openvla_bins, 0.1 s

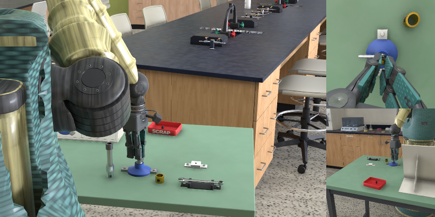R -89 145 1589, 0 95 32, -43 29 -86, 9. Camera 1575, 0 -95 -32

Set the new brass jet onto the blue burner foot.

129 128 129 128 160 139 14
